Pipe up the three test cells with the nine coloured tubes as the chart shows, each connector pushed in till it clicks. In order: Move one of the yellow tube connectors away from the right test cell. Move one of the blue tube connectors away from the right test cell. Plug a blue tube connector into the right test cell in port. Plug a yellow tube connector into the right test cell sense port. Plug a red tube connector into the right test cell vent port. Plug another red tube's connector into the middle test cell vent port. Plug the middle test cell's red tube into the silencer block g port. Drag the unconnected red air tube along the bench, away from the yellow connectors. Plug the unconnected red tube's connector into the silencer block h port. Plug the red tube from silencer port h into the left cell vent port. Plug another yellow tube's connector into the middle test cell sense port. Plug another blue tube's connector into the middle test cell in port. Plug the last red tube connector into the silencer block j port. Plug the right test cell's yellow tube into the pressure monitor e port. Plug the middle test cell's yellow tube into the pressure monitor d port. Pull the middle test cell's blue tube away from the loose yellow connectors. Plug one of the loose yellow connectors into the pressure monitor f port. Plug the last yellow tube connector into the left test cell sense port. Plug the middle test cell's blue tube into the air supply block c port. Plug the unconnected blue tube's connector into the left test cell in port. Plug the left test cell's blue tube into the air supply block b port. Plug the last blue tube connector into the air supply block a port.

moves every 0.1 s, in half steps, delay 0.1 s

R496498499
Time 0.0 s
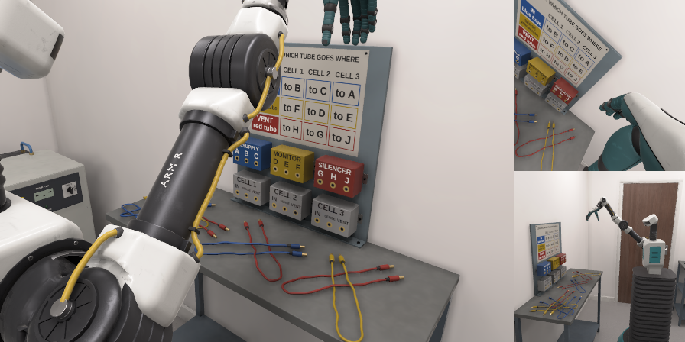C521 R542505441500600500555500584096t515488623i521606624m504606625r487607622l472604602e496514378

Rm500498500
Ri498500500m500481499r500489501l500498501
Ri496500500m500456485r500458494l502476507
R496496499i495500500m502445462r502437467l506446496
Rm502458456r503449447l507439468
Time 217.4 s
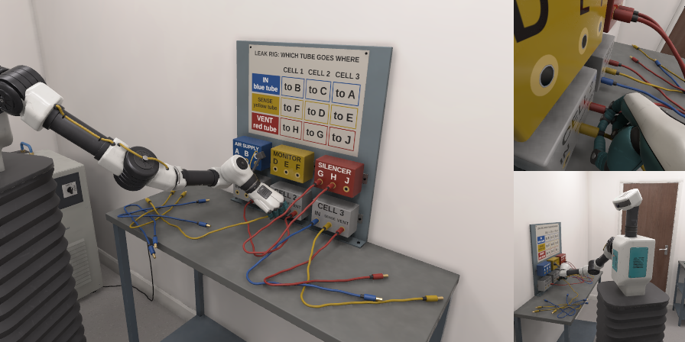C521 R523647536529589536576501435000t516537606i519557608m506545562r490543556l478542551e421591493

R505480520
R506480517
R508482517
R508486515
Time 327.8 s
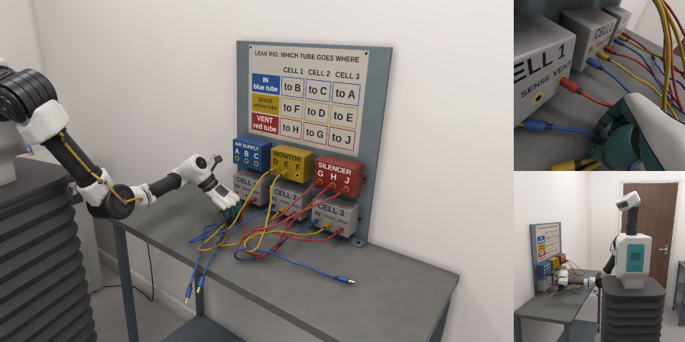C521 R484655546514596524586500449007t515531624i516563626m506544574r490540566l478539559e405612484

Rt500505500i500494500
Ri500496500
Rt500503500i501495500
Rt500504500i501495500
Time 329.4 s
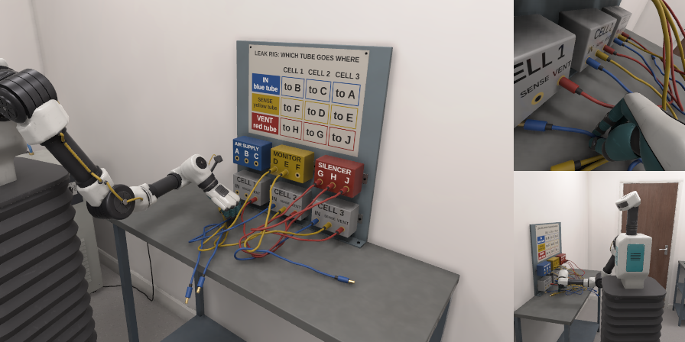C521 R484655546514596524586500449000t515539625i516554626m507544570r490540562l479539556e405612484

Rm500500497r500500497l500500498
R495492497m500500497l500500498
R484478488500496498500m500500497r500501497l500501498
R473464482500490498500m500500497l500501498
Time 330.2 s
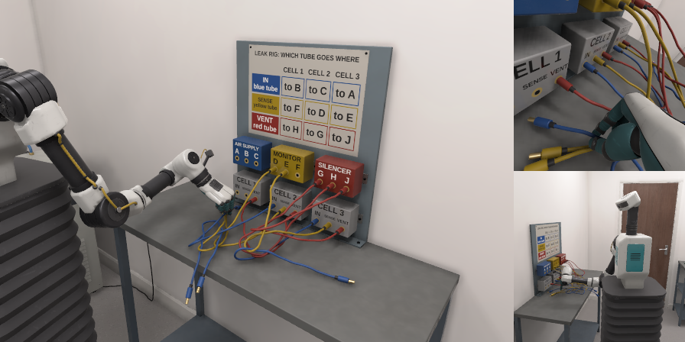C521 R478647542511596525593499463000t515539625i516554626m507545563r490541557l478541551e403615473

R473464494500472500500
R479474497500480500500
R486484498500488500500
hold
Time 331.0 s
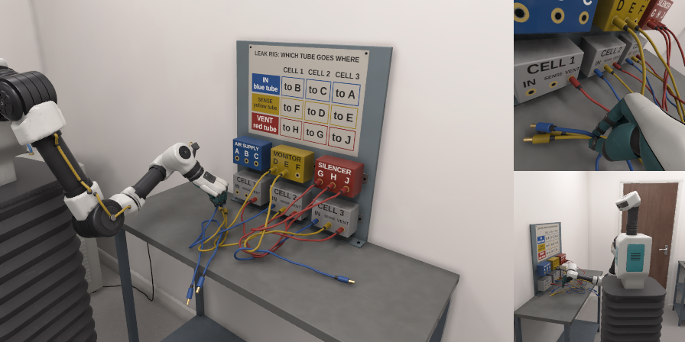C521 R472641541506596527598499481000t515539625i516554626m507545563r490543556l478542551e403616467

R500498500
hold
hold
hold
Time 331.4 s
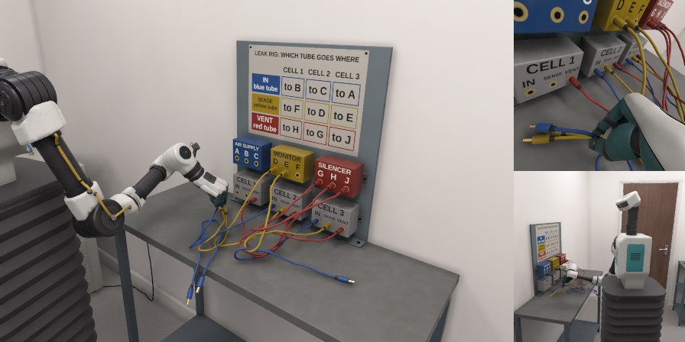C521 R473641541506596527598499481000t515539625i516554626m507545563r490543556l478542551e403616467

hold
hold
R486496502500490500500
R474494504500480500500
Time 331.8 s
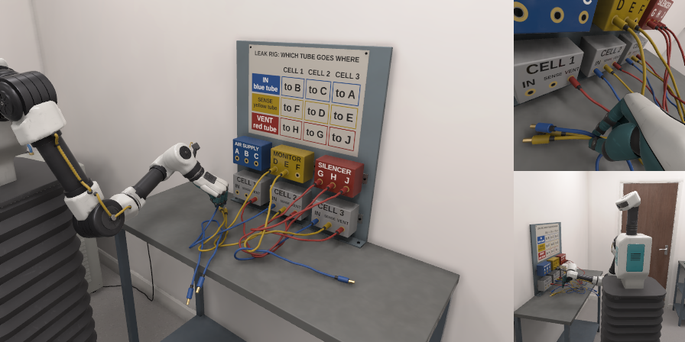C521 R472641541505596527599499483000t515539625i516554626m507545563r490543556l478542551e403616466

R464494505500472502500
R461492507500468502500
R457494508500464500500
R455496508502462500500
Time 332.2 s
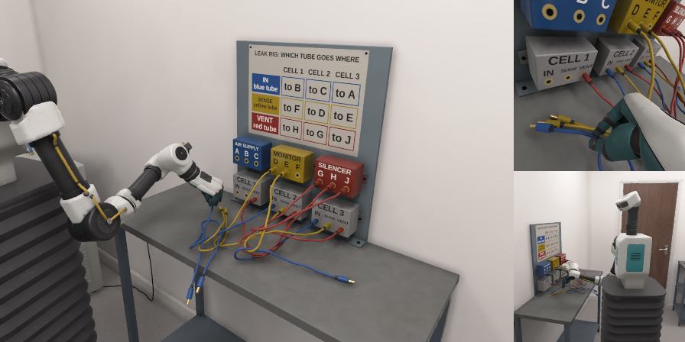C521 R466640543500596528600500502000t515539625i516554626m507545563r490543556l478542551e401617461

R451504509500462500500
R447510509500462500500
R445518510500462500500
R447524507500462502500
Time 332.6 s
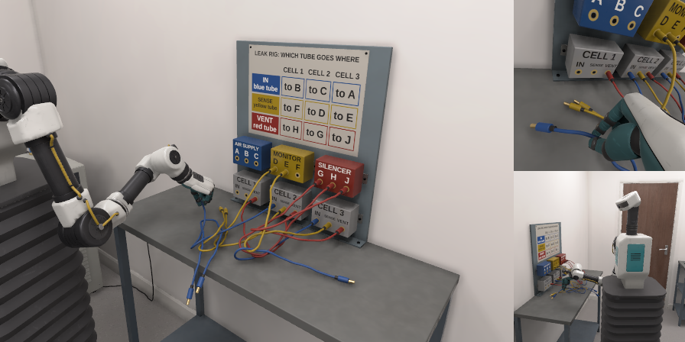C521 R455642544492596526596500528000t515539625i516554626m507545563r490543556l478542551e396618456

R452536507500468502500
R460546505502474500500t502526489
R470550504502482500500
R480544503500488500500
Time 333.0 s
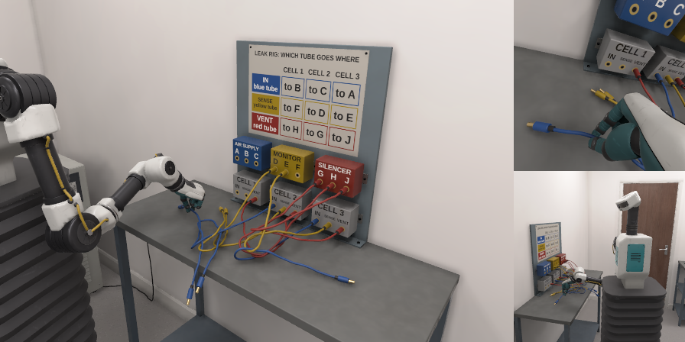C521 R446650545487596525588500548000t516538625i516553626m507545563r490543556l478542551e391619453

R490528499500494500500
R496510499500498500500
hold
hold
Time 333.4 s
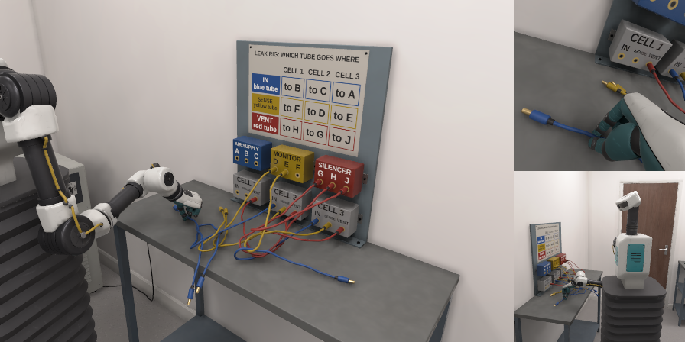C521 R444655545486596524586500552000t516538625i516553626m507545563r490543556l478542551e389619452

hold
Rt502525489
Rt501516493i503485493m500500502r500500502l500499501
Rt500499498i500502499m500499506r500499503l501498506
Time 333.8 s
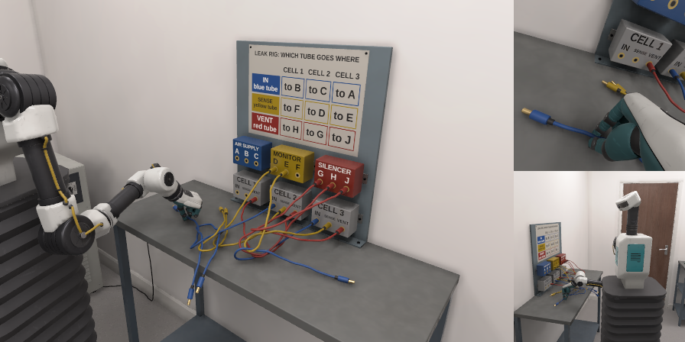C521 R445655545485596524586500551000t516538625i516553626m507545563r490543556l478542551e390619452

Rt499488499i498515499m500499510r500498508l500499506
R498498502t499484500i498517500m500499509r500499505l501499507
Ri498515500m500499504
Rt500494500i500506500m500500502r500500502
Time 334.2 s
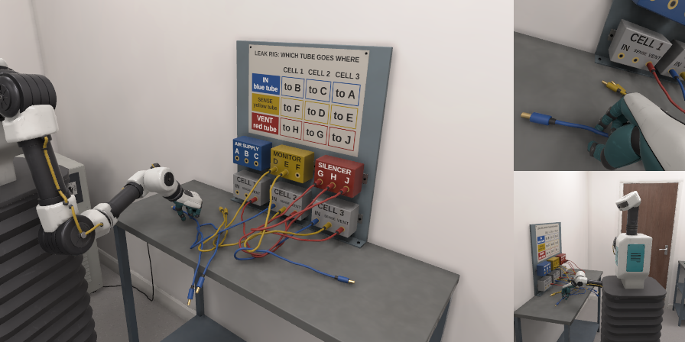C521 R445655545486596524586500551013t515527624i515567625m507543573r490541563l478540558e389619452

Rt500499500i500501500r500500502
Ri500499500r500500502
Rr500500502
hold
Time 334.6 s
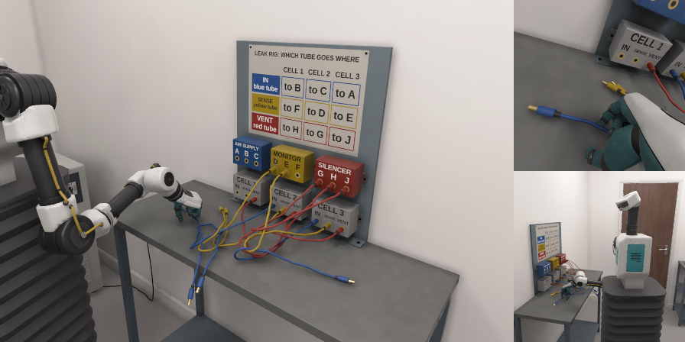C521 R445655545486596524586500551018t515524624i515570625m507543574r490541565l479539559e389619452

Rr500499501
hold
hold
R497470505
R495442509
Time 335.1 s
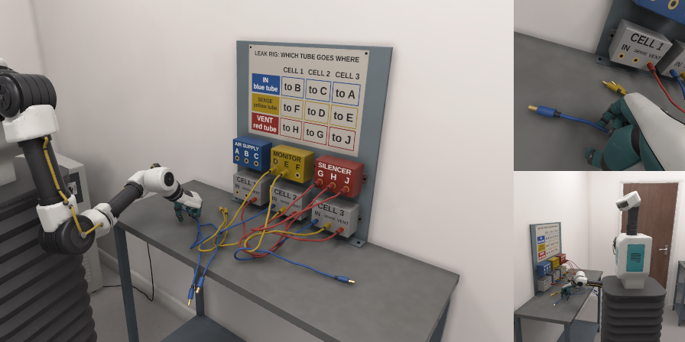C521 R444654545485596524586500551018t515524624i515570625m507543574r490540566l479539559e390619453

R490434517
R487448520
R490468516
hold
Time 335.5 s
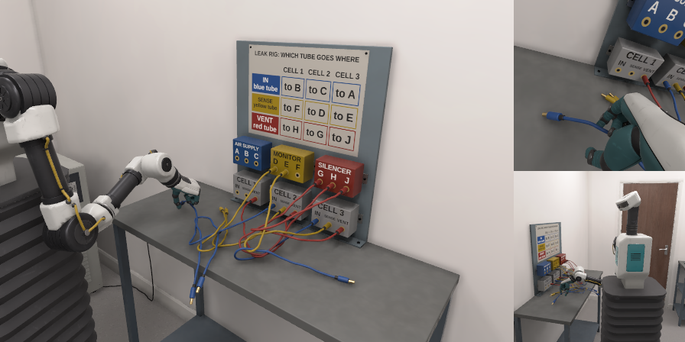C521 R443643549486596524586500551018t515524624i515570625m507543574r490540566l479539559e390619457

R498496502i500499500
hold
hold
hold
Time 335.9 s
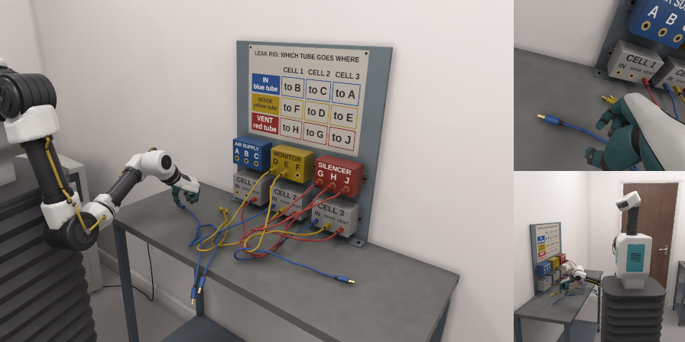C521 R443643549486596524586500551017t515524624i515569625m507543574r490540566l479539559e390619458

hold
hold
hold
hold
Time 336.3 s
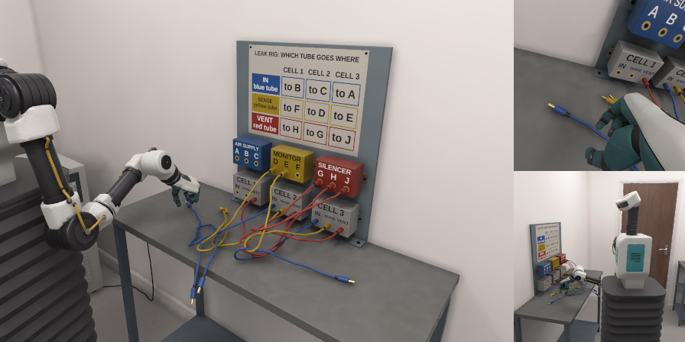C521 R443643549486596524586500551017t515524624i515569625m507543574r490540566l479539559e390619458

hold
R524490499496504499500t500505500i500496500
R552480497494510497500t500505499i500495499
R576472494491514495500t500504500i500496500
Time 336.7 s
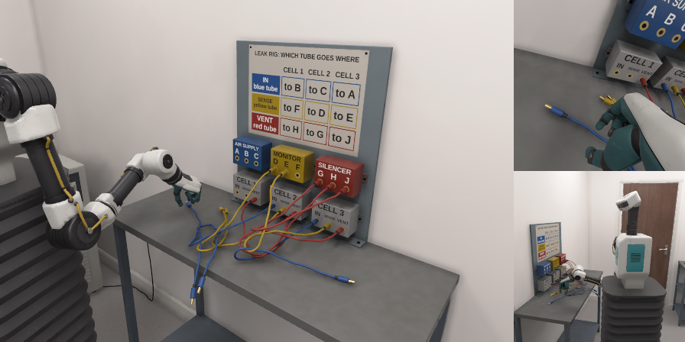C521 R448642548487597522587500549012t515527624i515566625m507543574r490540566l479539559e394618458

R584470492491516495500t501506499i501493499r500500499
R586470492491516495500t500500501i500500501r500501500
R586468492491518495500t500506499i501494499m500500499r500500499l500500499
R578470491491516495500t499498500i499503500m499500500r500500501l500499500
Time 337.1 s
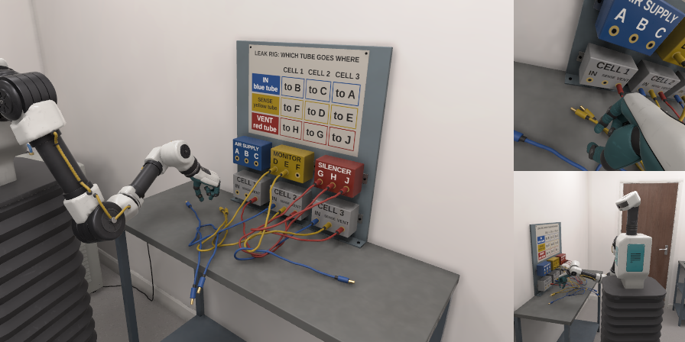C521 R468636546493598517593501537005t515532624i516561625m507543573r490540566l479539559e409613461

R572474492491516495500
R552494493494512497500m500500501l500500501
R530512496495508497500
R512516498
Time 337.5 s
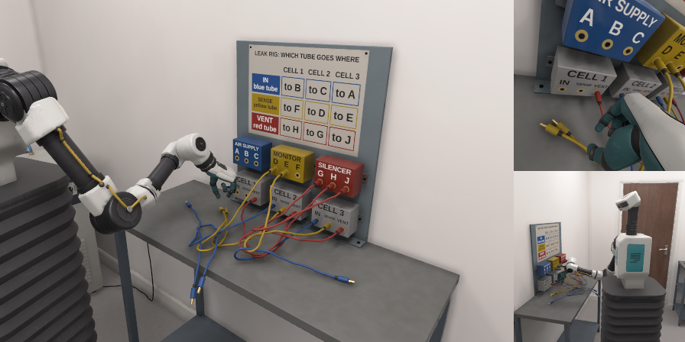C521 R477635545495599513595501530010t515529624i515565625m506543574r490540567l478539560e416610464

Rr500500499
hold
R496496499
hold
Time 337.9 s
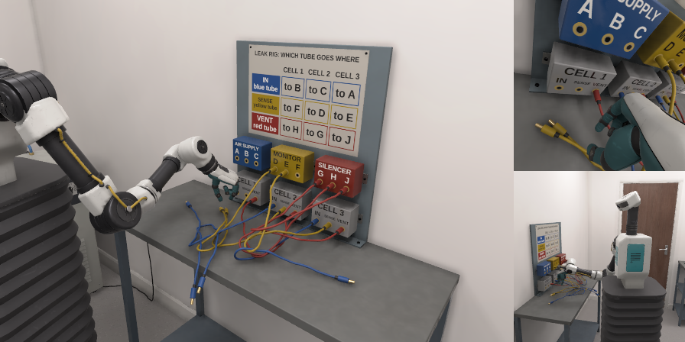C521 R478636545496599513595500530010t515529624i515565625m507543574r490540566l478539560e415610465

hold
R497520492500510500500t500502500i500499500
R494546487500516502500t501508498i501492498m500500498r500500498l501500498
R492558485500516502500t501503500i501498500m499500500r500501500l501500500
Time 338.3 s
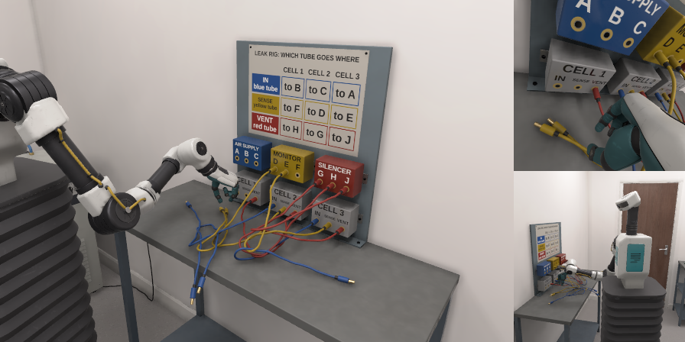C521 R478641543496599513597500525007t515531624i515563625m507543574r490540565l478539559e413612464

R494554489500512500500t501509498i501491498m500500498r500500498l500500498
R495544495t500499500i500501500m500500501r500500501l500500501
R496536499t501507498i501493498m500500498r500500498l500500498
R498518500t499494502i499506502m500500501r500500502l500500501
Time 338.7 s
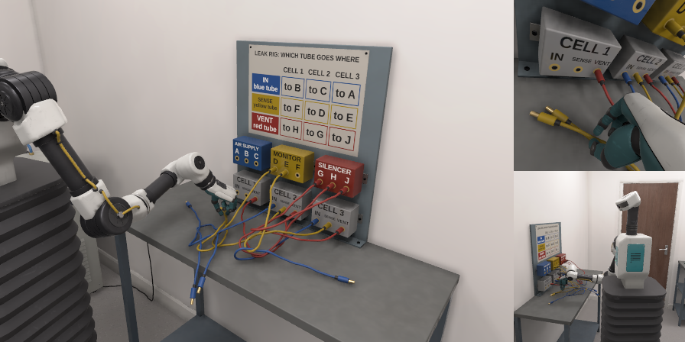C521 R477651542497599514598501519000t516536622i516558624m506543573r490540565l479539559e409614464

R498506500500502500500t499494502
Rr500500502
hold
hold
Rt500506500i500495500
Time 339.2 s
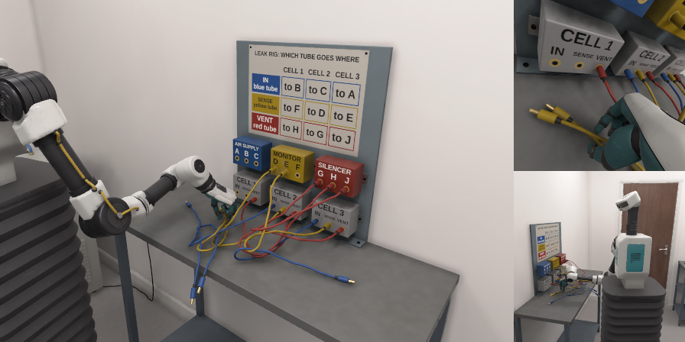C521 R477652542497599514598501519008t515530624i515563625m506543574r490540566l478539559e408614464

hold
R498496500i501494500
Rt500505500i501494500
Rt500504500i501494500
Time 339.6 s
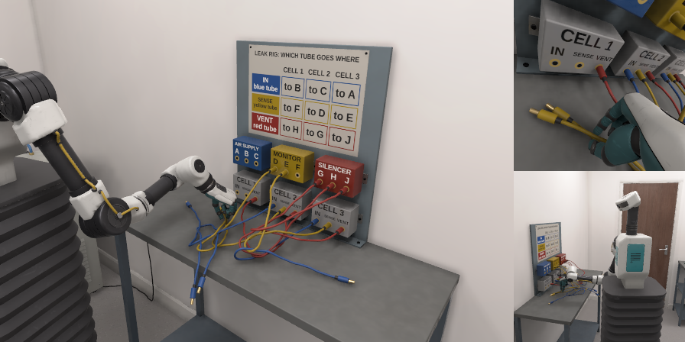C521 R477652542497599514598501519000t515537625i516556626m506543574r490540566l478539559e408614464

Rt500505500i501494500
Rt500507500i501493499
Rt500509499i501492498
Rt500508498i500495498
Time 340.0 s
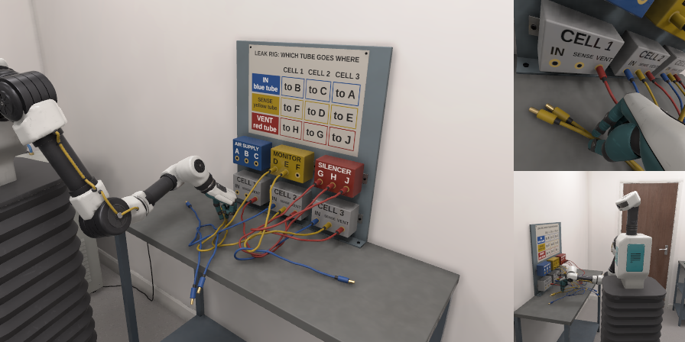C521 R477652542497599514598501519000t515538626i516555627m506543574r490540566l478539559e408614464

Rt501514495i502486495m500500499r500500499l501500499
Rt502522491i504478491m500500497r500500497l501500497
Rt503528489i505475489
Rm500500497r500500497
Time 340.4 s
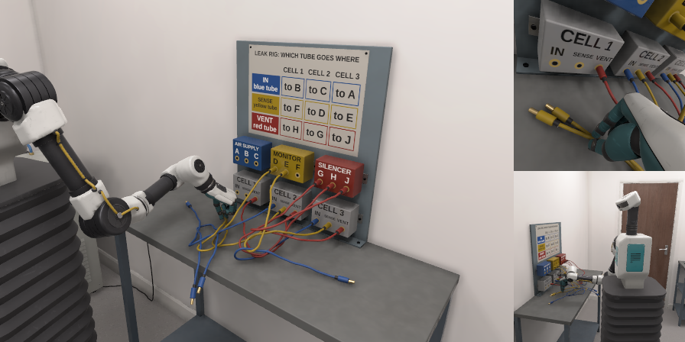C521 R477652542497599514598501519000t515537626i516554626m506544572r490540564l479539557e408614464

Rm500500497r500500497l501500498
Rm500500497l501500498
Rm500500497r500500497l500500498
Rm500500497r500500497l500500498
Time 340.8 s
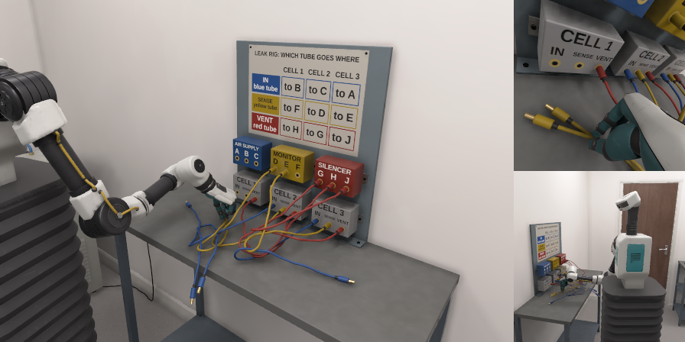C521 R477652542497599514598501518000t515538626i516554626m506544568r490540561l479539555e408614464

R496494501500498500500m500500497l500500498
R488482502500490500500m500500497r500501497l500501498
R478472503500482500500m500500497l500501498
R478476503500474500500m500501498
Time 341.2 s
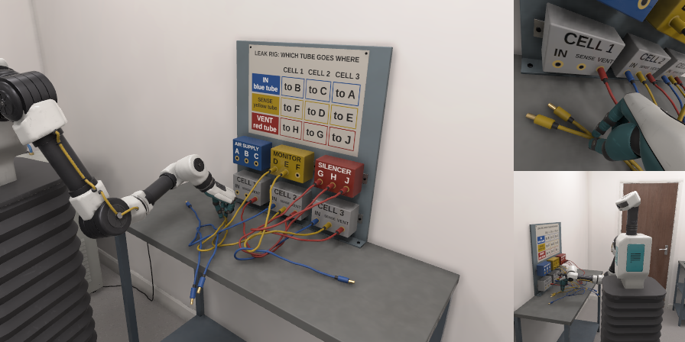C521 R475650542496599513597501525000t515538626i516554626m506544564r490540557l479540552e409614463

R482486504500468500500r499501499l500501499
R486496504500466500500m500501499
R486502502500468500500r500502499l500501499
R484516502502474500500
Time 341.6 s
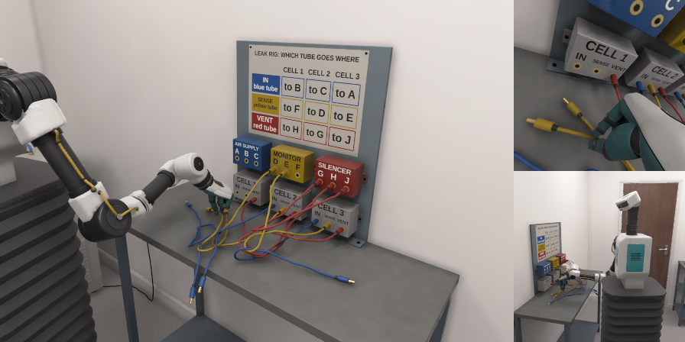C521 R472649543493599512589501546000t515538626i516554626m506545563r490542556l478541551e411612458

R480528505502482500500
R484522504
Rr499501500
R498500500
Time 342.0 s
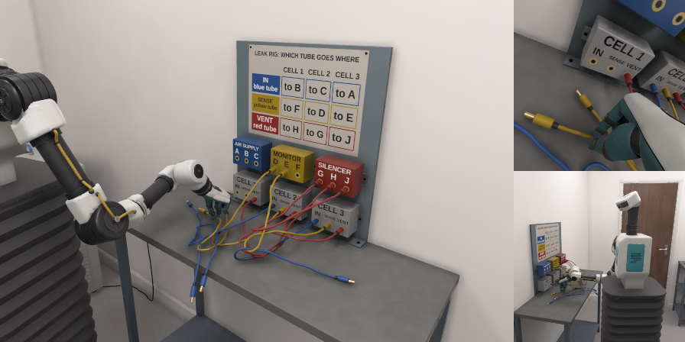C521 R469653543492599512585500553000t515538626i516554626m506545563r490543556l478542551e409613456

hold
hold
R498496500
hold
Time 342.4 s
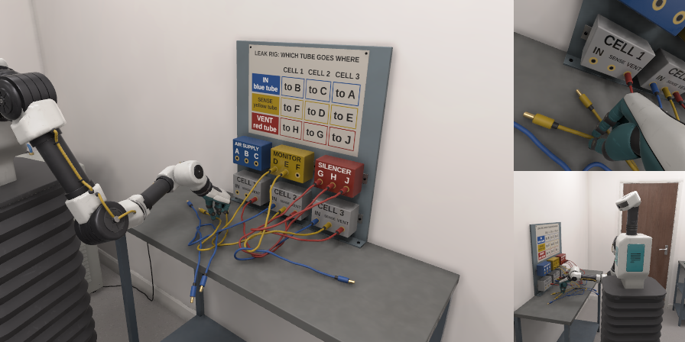C521 R470653543492599512585500553000t515538626i516554626m506545563r490543556l478542551e409613456

Rt502523491i504478491m500500501l500500501
Rt501509495i501492496m500499505r500500503l501498502
Rt500493498i499509499m500498508r501496506l501498505
Rt500487499i498518500m500500506r500497509l501498507
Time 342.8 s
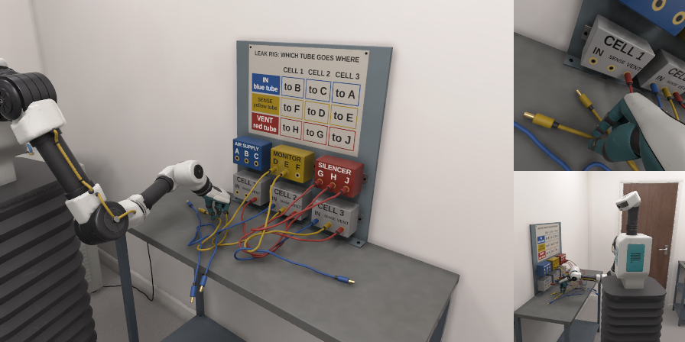C521 R469653543492599512585500553000t515537624i516555626m506544567r490542559l479540553e409613456

Rt500485500i499517499m500500505r500498506l500499506
Rt500490500i499510499m500501503r500500504
Rt500497500i500501500l500500502
Rm500500502
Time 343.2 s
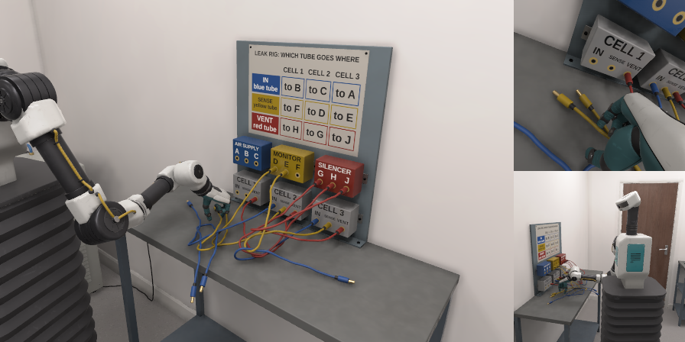C521 R469653543492599512585500553019t515523624i515571625m507544572r490540566l478539559e409613456

Rt500501500
Ri500499500
hold
hold
R495468507
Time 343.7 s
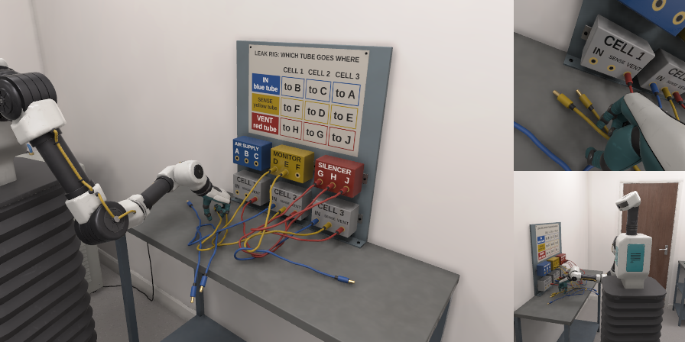C521 R469653543492599512585500553018t515524624i515570626m507544574r490540566l478539560e409613456

R490440514
R483432525500498498500
R480448529
R485468520
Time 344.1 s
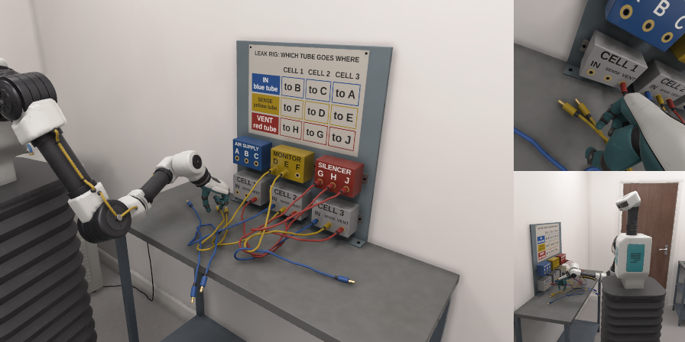C521 R467643546493599512585500553018t515524624i515570626m507544574r490540566l478539560e410613460

R493486509
hold
hold
hold
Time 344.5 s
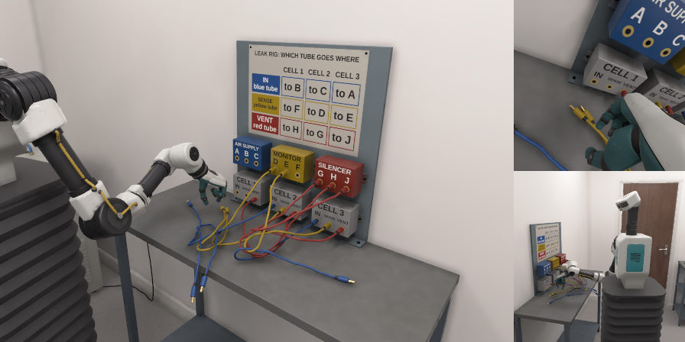C521 R466641548493599512585500553018t515524624i515570626m507544574r490540566l478539560e410613462

R506510525504510501500t500504500i500494500
R511522553509522505500
R516532572511530507500t500504500i500494500
R517536578513532506500t500504500
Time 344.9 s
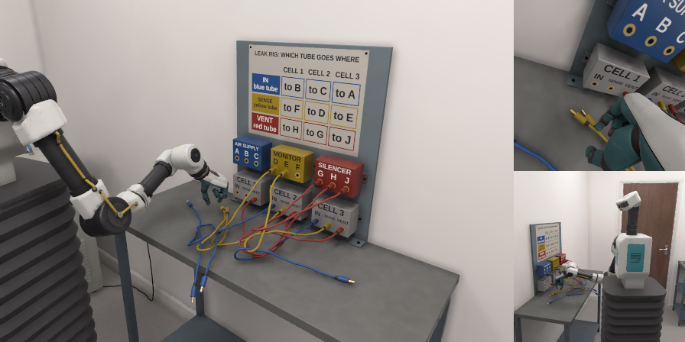C521 R468644555492598516589500545012t515527624i515565626m507544574r490540566l478539560e406614473

R516536572513532504500t500501500
R512534557510528503500t500504499i501493498r500500499l500500499
R506536531506516501500t500502500i500499500r499500500l501500500
R502538512504506499500t500504499i501496498r500500499
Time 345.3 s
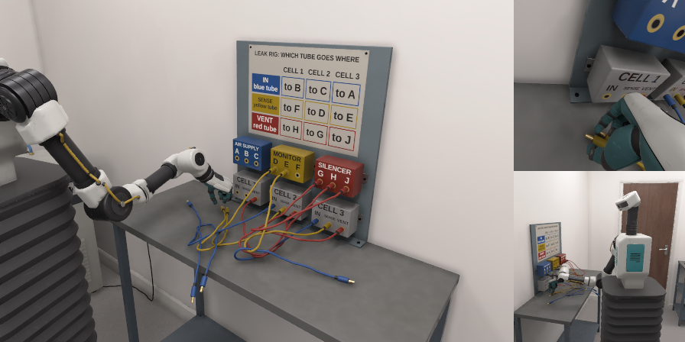C521 R471652569492596525597501526006t515531624i516560625m507544574r490540566l478539559e403612486

R500526498t500507498i501493498m500500497r500500498l500501498
Rt500500501i500502501m500500501r500500501l500500501
Rt499498501r500500501l500500501
Rt499495502
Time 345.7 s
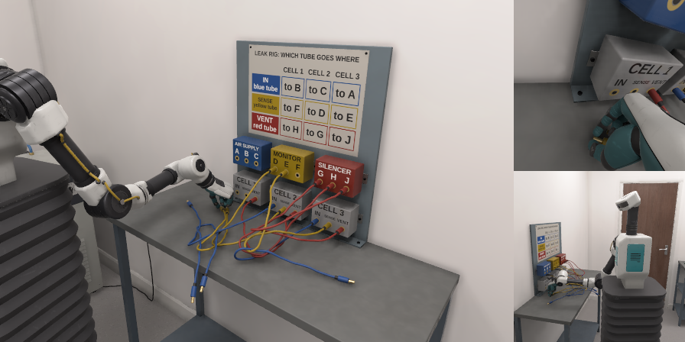C521 R472656570493596527597500525001t516535623i516558625m507544573r490540565l479539559e402613486

Ri499505500
Rt499502501i500496500
R496502499t499504500i500496500
hold
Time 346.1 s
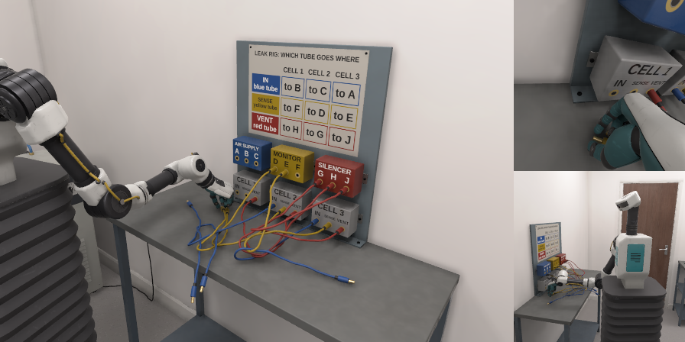C521 R472656570493596527597500525002t516534624i516559626m507544575r490540566l479539560e402613486

Rt500506500i501495500
Rt500505500
Rt500505500i501495500
Rt500505498i501495498m500500499
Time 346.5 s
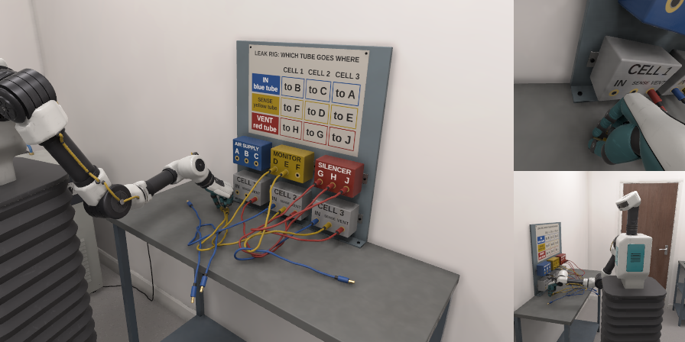C521 R472656570493596527597500525000t516537625i516555626m507544575r490540566l479539560e402613486

Rt500508497i501492497m500500498r500500498l500500498
Rt500511497i501491497m500500497r500500497
Rt500511497m500500497l500500497
Rm500500497r500501498
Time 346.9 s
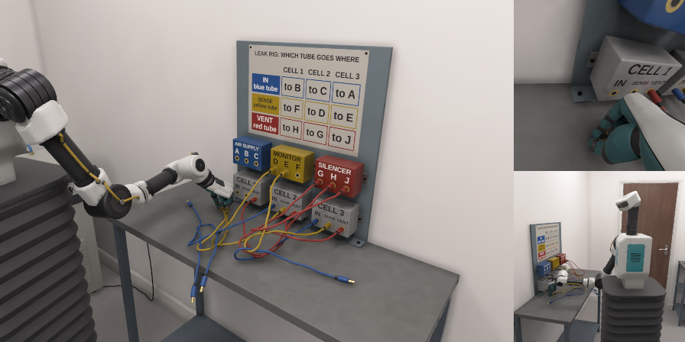C521 R472656570493596527597500525000t516538625i516553626m507544572r490540564l478539558e402613486

R494504497i501491497l501501498
R479502497498490500500
R461500495498480500500
R444500492500474500500
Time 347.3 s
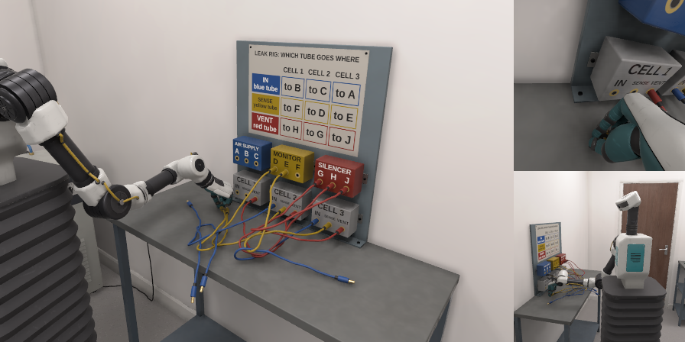C521 R470655570492596526596500529000t515539625i516554626m507544570r490541562l479540556e401614484

R438500488500470502500
R440502488500470502500
R450504489498474500500
R469506492
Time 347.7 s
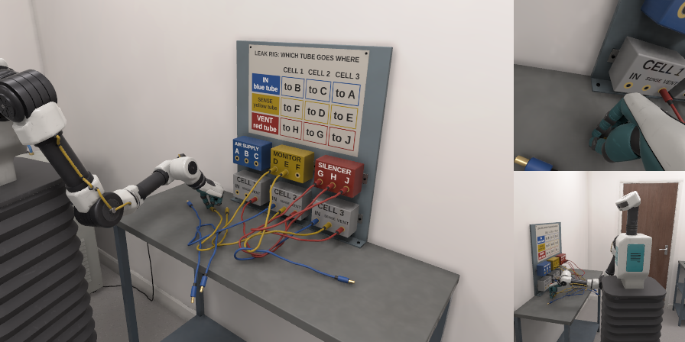C521 R458655568487596524588499548000t515541624i516553626m507544570r490541562l479540556e397616478

R485506496498494502500
hold
hold
hold
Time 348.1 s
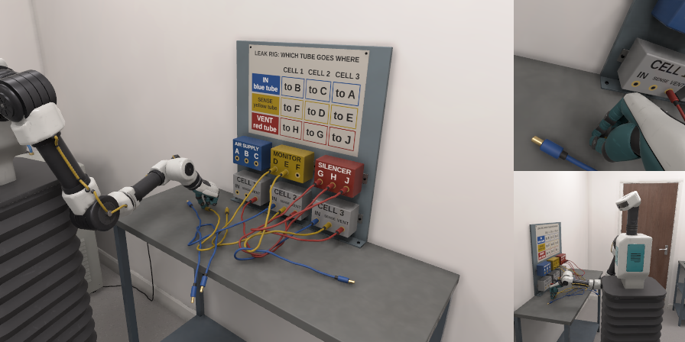C521 R457655567486596524586500550000t515541624i516553626m507544570r490541562l479540556e397617477

hold
Rt500504499i501493498
Rt500501500i500498500
Rt500499500i500501500
Rt500497500i500503500
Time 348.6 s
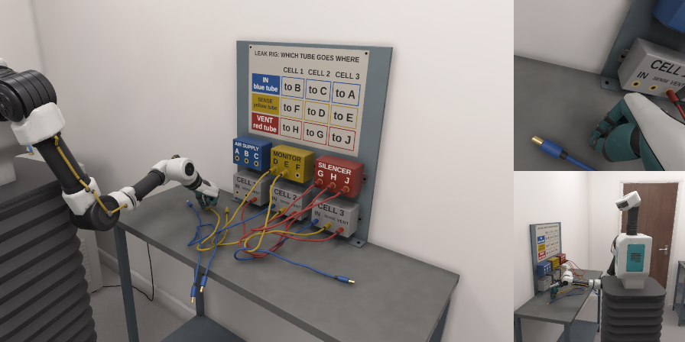C521 R457655567486596524586500550000t515540625i516554626m507544570r490541562l479540556e397617477

Rt500495500i499507500
Rt500482500i498520499m500500502r500500502l500500502
Rt499482499i498522498m500500503l500499502
Rt500489499i499524496m500500503r500500502l500499502
